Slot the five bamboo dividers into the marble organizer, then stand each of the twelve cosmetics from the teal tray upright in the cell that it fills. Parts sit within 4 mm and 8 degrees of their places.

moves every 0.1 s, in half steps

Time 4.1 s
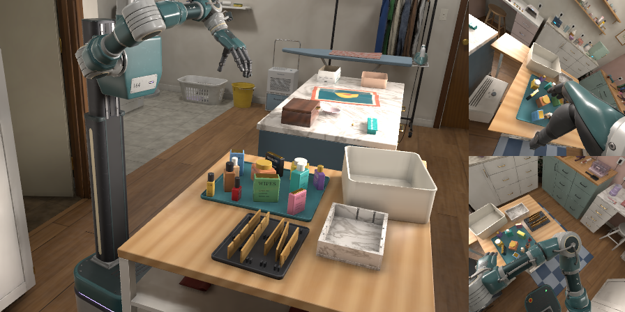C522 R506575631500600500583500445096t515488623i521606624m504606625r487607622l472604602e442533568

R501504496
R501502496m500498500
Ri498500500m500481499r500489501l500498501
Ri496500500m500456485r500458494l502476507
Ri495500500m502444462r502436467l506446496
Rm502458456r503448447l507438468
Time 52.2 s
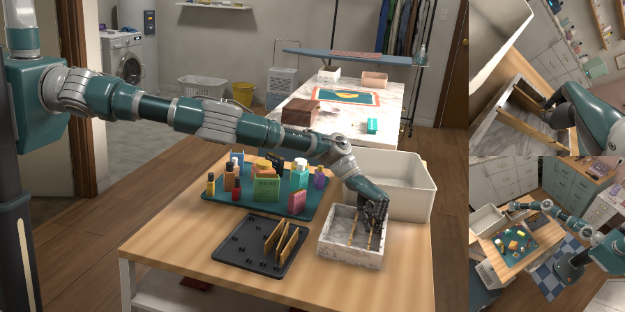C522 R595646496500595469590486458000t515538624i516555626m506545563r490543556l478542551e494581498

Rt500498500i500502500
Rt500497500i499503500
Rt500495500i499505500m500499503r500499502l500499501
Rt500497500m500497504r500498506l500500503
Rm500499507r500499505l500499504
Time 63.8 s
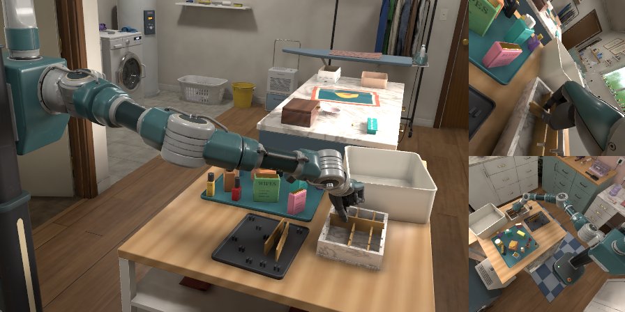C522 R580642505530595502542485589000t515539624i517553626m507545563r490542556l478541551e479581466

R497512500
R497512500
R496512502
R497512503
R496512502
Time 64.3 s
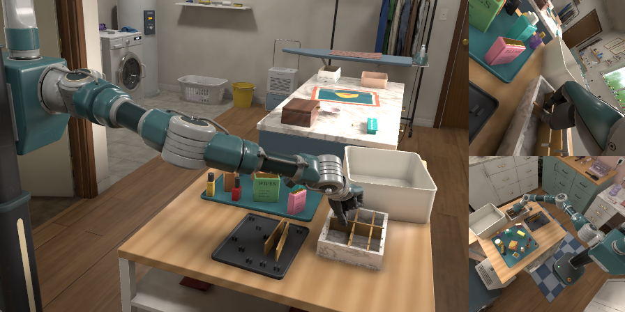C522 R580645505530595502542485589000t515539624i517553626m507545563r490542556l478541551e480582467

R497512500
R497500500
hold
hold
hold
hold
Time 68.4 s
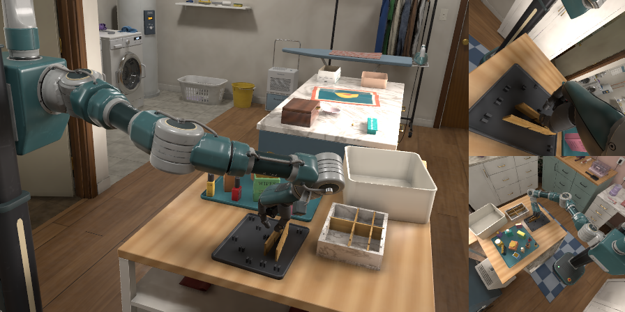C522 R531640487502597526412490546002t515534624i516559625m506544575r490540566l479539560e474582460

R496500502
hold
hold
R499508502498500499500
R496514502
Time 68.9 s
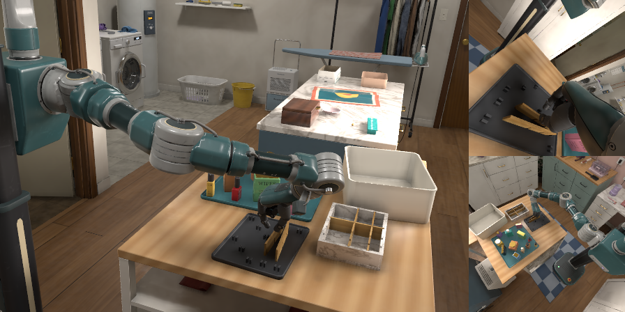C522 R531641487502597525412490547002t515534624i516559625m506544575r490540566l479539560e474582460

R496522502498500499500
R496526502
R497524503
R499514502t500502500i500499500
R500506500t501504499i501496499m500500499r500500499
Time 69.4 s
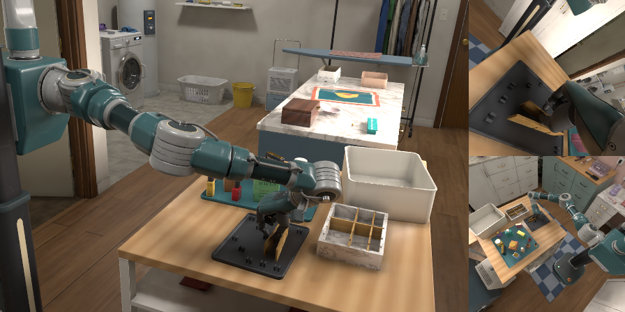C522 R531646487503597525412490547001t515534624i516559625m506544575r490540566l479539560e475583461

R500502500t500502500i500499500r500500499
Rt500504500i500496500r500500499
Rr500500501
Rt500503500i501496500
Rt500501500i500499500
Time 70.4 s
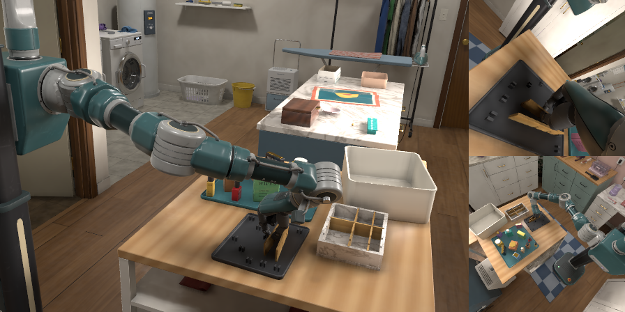C522 R531646487503597525412491547000t515539624i517553625m507544571r490540563l479539557e475583461

R499478502m500500497r500500497l501501498
R496456502m500500497r500500497l501501498
R496440502m500500497r500500497l500500498
R502438501498506499500
R510448503500512500500m500500497r500501497l500500498
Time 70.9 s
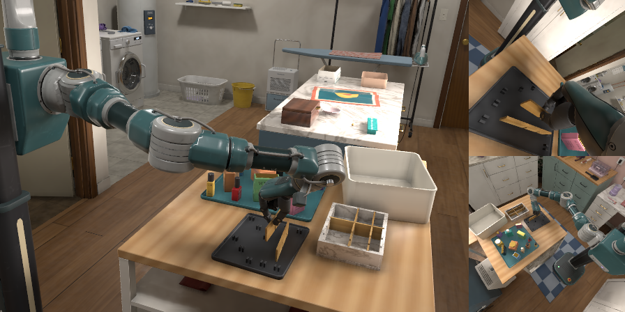C522 R531635487503597524413491548000t515539624i517553625m506544566r490540559l479540554e473580459

R526468504502526501500
R540486505502542501500
R552498507500554500500m500501498r499501499l500501499
R559500508500560500500
R560500507500562500500
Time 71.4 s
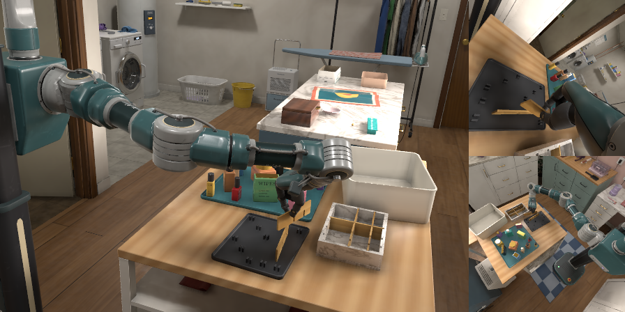C522 R543630488511597522437490577000t515539624i517553625m506545563r490541557l479541552e475580461

R560500507501562498500r500501499l500501499e506496505
R562500508501562498500
R562502508501564498500
R560502510501564498500
R562500508501564498500
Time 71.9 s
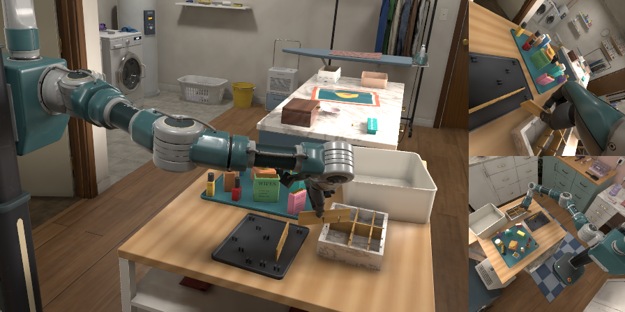C522 R558630490520597515482489598000t515539624i517553625m506545563r490542556l478542551e475580460

R562500508501564498500
R562500508500562497500
R554504507500556497500
R544506507500546497500
R529512506500530497500
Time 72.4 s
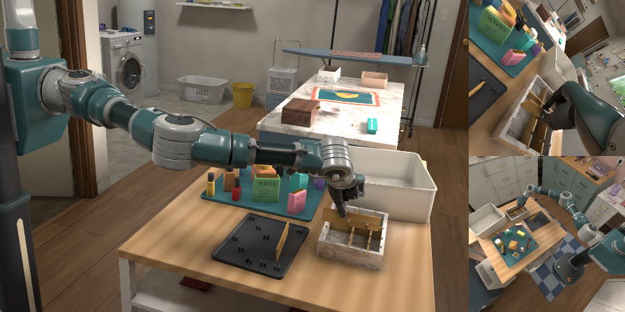C522 R575631491525597503538488592000t515539624i517553625m506545563r490542556l478542551e475579460

R515514505500516497500
R504510501500508497500
hold
hold
Rt502511497r500501499
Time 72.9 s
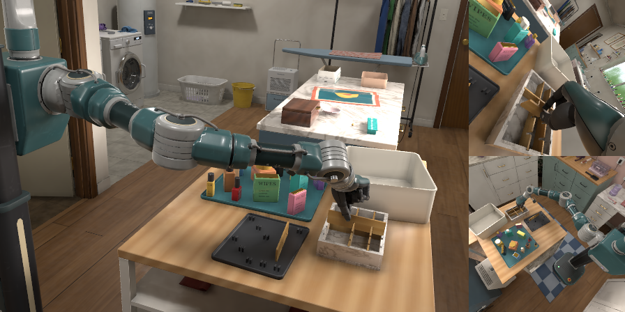C522 R577632491526596501545487589000t515539624i517553625m506545563r490542556l478542551e475579460

R497502503
R496508505500498497500
R495512506501498496500
R495512506
R497510503
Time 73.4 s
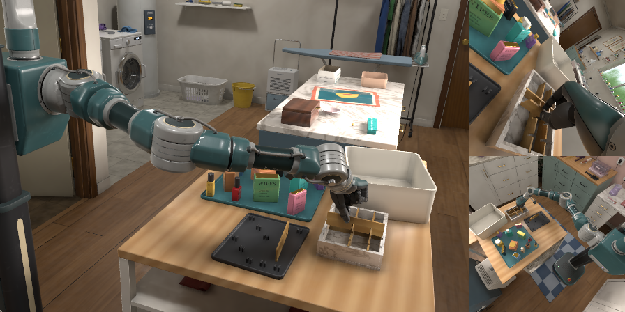C522 R577634492528596501544486589000t516540624i517554625m506545563r490543556l478542551e474581460

R497508503
R497508503
R496512502
R497516500
R497512500
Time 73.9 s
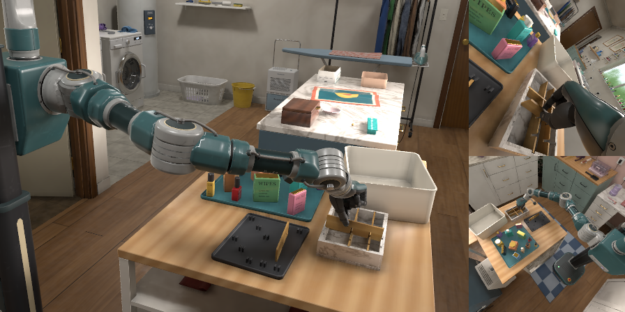C522 R577637492528596501544486589000t516540624i517554625m506545563r490543555l478542551e474582460

hold
hold
hold
R496498502497498495500
R496494502492498491500
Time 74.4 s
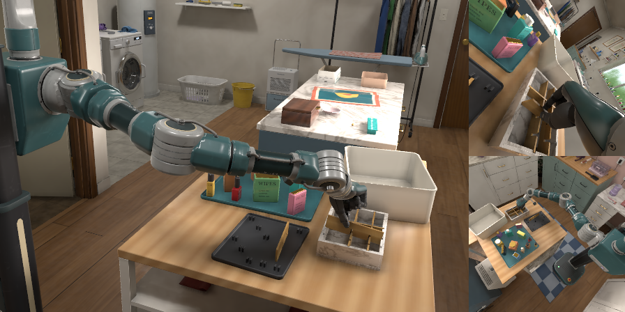C522 R577637492530596501543486589000t515540624i517554625m506545563r490543556l478542551e474582460

R495494503492498491500
R495498503495500490500
R496504502497500492500
R496508502497500495500
R497508503498500496500
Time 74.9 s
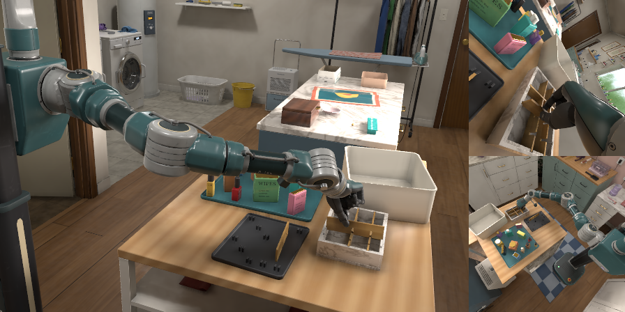C522 R577637492537593496541487590000t516540624i517554625m506545563r490543555l478542551e472582457

R495508503
R496504502500500497500
hold
hold
hold
R499504502500500503500
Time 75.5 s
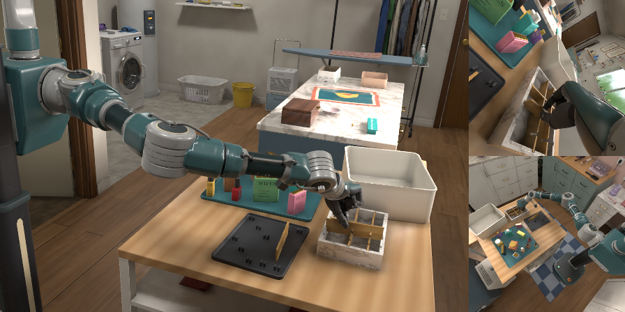C522 R577638492538592496541487590000t516540624i517554625m506545563r490543555l478542551e471582457

R499508502502500504500
R499510502502500504500
R499512502
R499512502
R499512502
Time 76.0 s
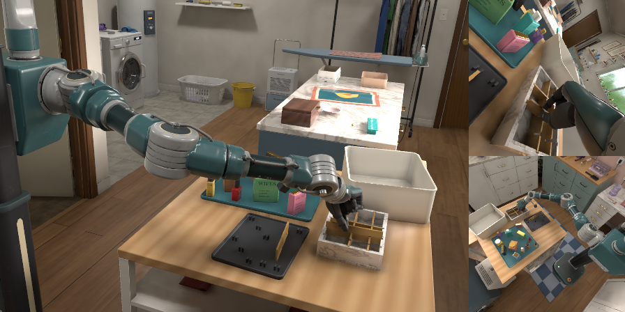C522 R577641492536593497542487590000t516540624i517554625m506545563r490543555l478542551e472583458

R499512502
R497512503
R496512502e508498507
R496514502
R499514502t503510496
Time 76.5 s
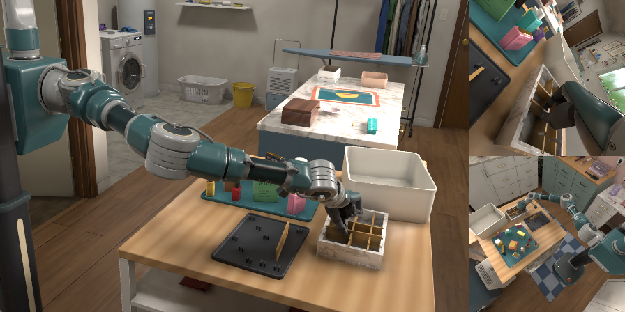C522 R577644492536593497542487590000t515540624i517554625m506545563r490543555l478542551e472584459

R499512502
R499512502
R497512500
R499498502
hold
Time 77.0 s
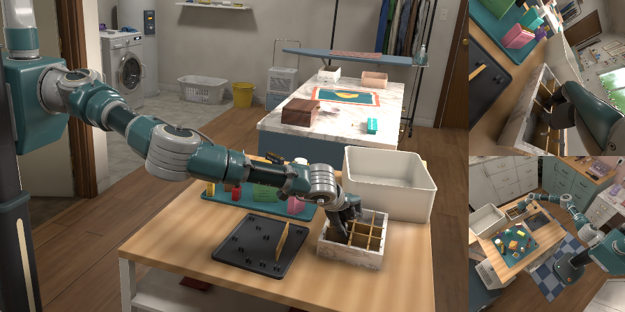C522 R577645492536593497542487590000t516540624i517554625m506545563r490543555l478542551e473585459

hold
R496500502
hold
hold
Rt501506498i500494498
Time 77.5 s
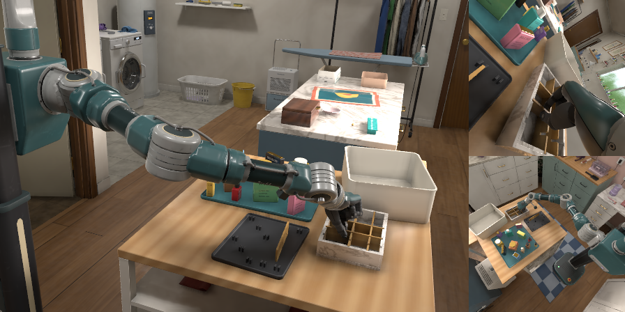C522 R577645492536593497542487590000t516540624i517554625m506545563r490543555l478542551e473585459

Rt500501500i500499500
Rt500499500i500501500
Rt500499500i500501500
Rt500498500i500502500
Rt501498500i500503500
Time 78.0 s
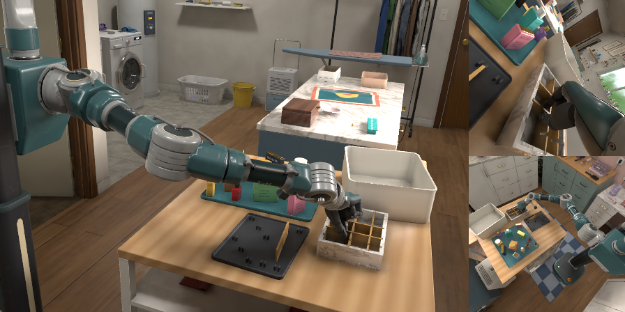C522 R577645492536593497542487590000t515538624i516556626m506545563r490543555l478542551e473585459

Rt501497500i500503500
Rt500497500i499503500m500499503r500498502l500499502
Ri499503500m500498504r500499503l500499503
Rt499498500m500499507r500498507l501498506
R496496502m500500504l500499504
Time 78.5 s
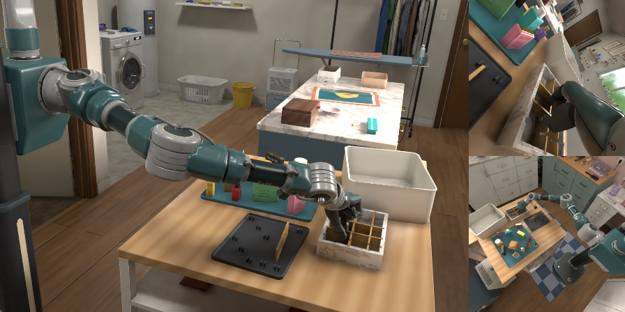C522 R577645492536593497542487590002t516534624i516560625m507543567r490541559l478540554e473585459

R497484503m500500503l500500503
R497474500t500502500i500498500m500500505r500500504l501499503
R496466502500502503500t500506498i501493498m500500503r500500502l501499502
R490468499502510504500t500501500i500499500m500500504r500500503l501499502
R479480497503522508500l500500501
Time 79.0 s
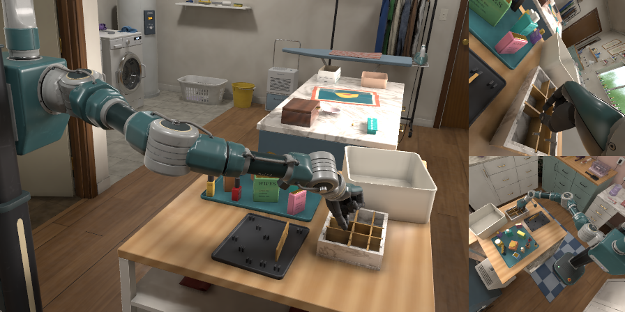C522 R576638492534594497544487589000t515537623i516556624m507543573r490540565l479539559e472581457

R465492491505536512500
R454496489510550516500
R445496490514558517500
R444496489517560517500
R448498490517556514500
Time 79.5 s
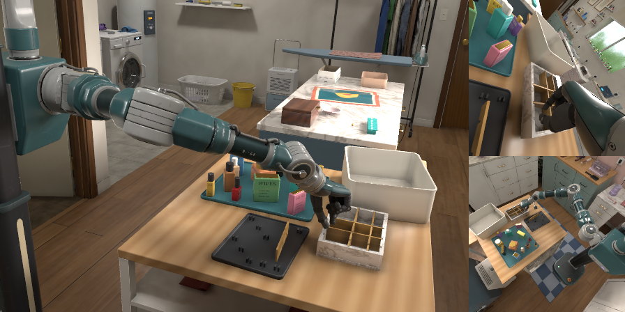C522 R564637489518598494579489560001t515535624i516559625m507543575r490540566l479539559e464562451

R457498492516548512500
R463500494513540509500
R467500493512536508500
R467500495512534505500
R469500497512532505500
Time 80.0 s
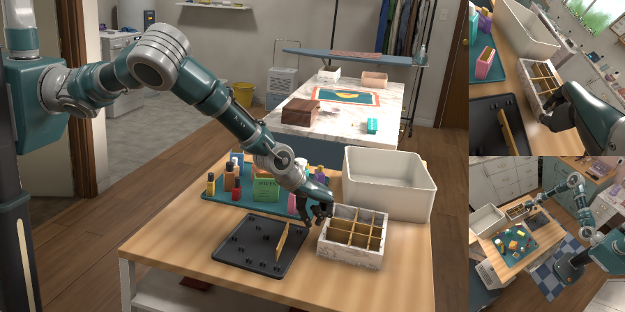C522 R554637486510599502596490527001t515535624i516559625m507543575r490540566l479539559e468536464

R467502498512532505500
R469502497512530505500e518456565
R461500493516536503500e513462564
R448502490520548501500e508464562
R442504487521556500500
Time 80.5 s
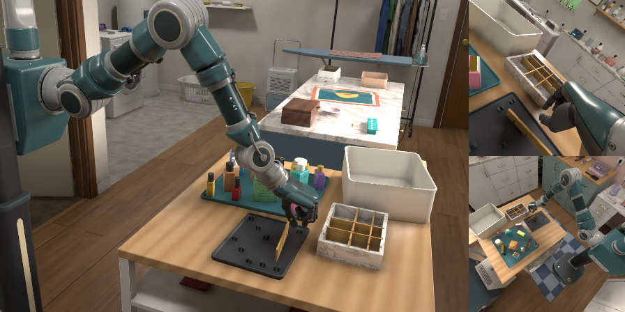C522 R545637484509599513599492492001t515535624i516559625m507543575r490540566l479539559e473523485

R445508487520554498500
R458514490517540499500e511492536
R475520495511524499500e515502526
R489518498504512501500
R494510500
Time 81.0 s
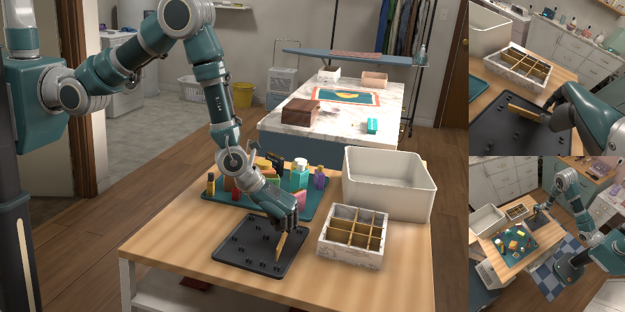C522 R536640482515597521592494460001t515535624i516559625m507543575r490540566l479539559e477522494

R494502500500500500500
hold
hold
R497508500
R497516497
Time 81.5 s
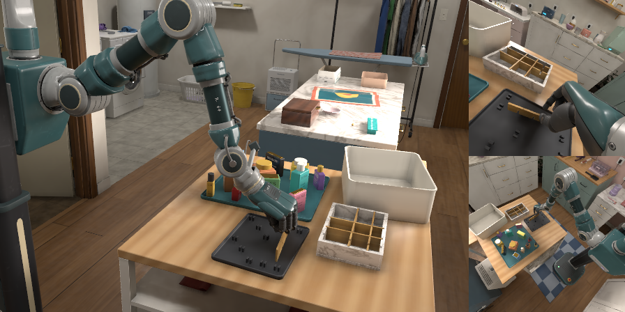C522 R535641482515597521592494460001t515535624i516559625m507543575r490540566l479539559e477522494

R495524496499502502500
R495528496
R496528499
R497524500
R499514502
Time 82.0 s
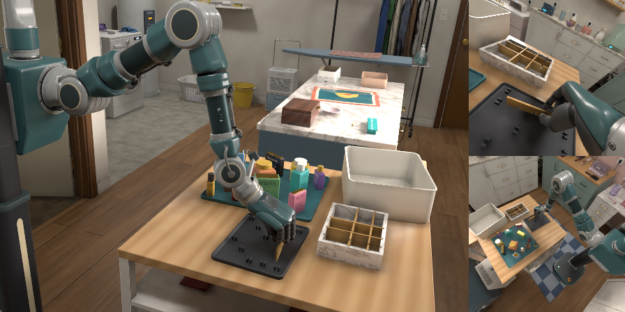C522 R535647481514597520591495459001t515535624i516559625m507543575r490540566l479539559e480527494

Rt500502500i500497500
Rt500504500i501495500
hold
Rt500504500i501495500
Rt499504500i500495499
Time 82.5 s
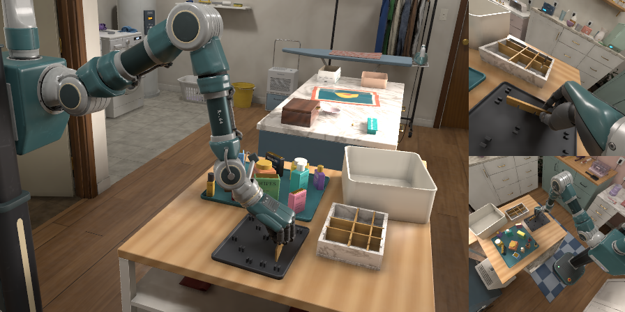C522 R535648481514597520591495459000t515538624i517555626m507543575r490540566l479539559e481527494

Rt500502499i500496498m500500499
Rt501506498i501493497m500500498r500500498l500500498
Rt502511496i502489496m500500497r500500497l501500497
R497500500t501511496i502490496m500500497
R497490500i502490496m500500497r500500497l501501497
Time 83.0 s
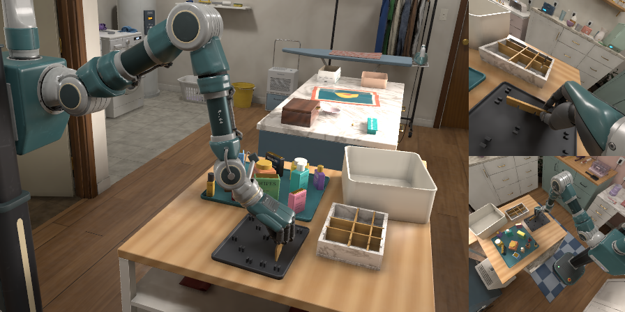C522 R535648481514597520591495459000t515539624i517553625m507543572r490540564l479539557e481527494

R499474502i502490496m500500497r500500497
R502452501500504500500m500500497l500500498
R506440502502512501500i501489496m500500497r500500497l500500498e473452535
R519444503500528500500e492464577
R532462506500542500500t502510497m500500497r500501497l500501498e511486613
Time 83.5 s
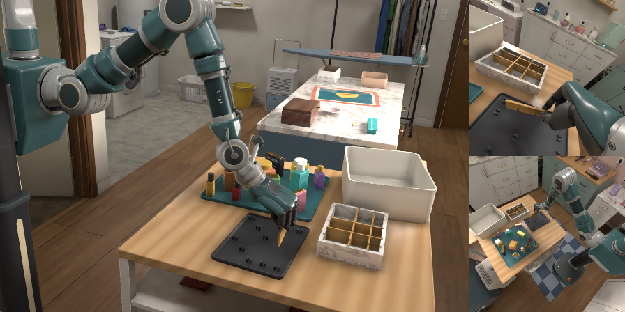C522 R537636481516597519587495450000t514539624i516553625m507543567r490540559l479540554e477519502

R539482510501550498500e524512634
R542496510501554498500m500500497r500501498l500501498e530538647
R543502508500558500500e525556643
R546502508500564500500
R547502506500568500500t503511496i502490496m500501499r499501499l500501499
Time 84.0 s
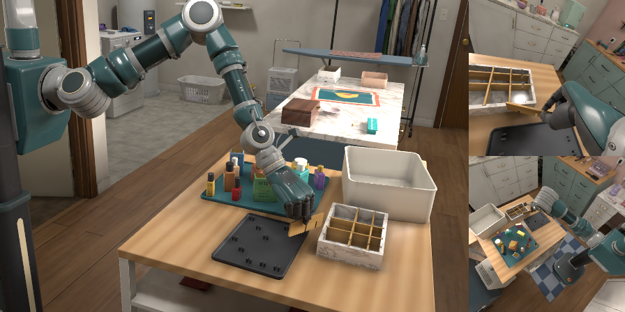C522 R549634482524597509552495415000t514539624i516553625m507543564r490541557l478541551e483529537

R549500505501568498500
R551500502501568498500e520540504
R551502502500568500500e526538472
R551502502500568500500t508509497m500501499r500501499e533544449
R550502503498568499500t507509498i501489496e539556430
